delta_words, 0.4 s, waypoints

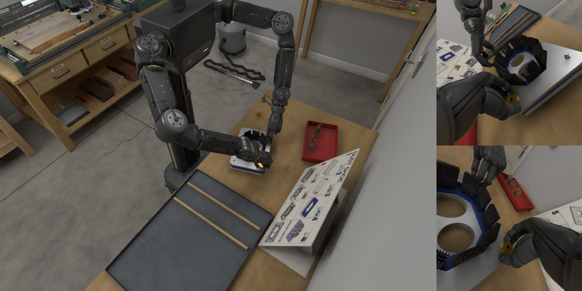R 145 974 671, 0 100 0, 97 0 26, 22, tips 13 22 104, 20 57 105, 5 55 105, -8 34 55, -18 33 50. L 206 975 855, 0 100 0, 31 0 95, 15, tips 18 -26 104, 21 -56 106, 4 -51 104, -9 -36 47, -18 -35 42. Base. Camera 1873, -4 78 63, 100 5 0

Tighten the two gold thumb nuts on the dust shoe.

R right 0 cw 12 close 4t500503500i500494501m500499500r500500500l500500500 L down 1 away 1 tipaway 0 close 14t489480491i497516494m501508496r501501501l500500500 B501500500
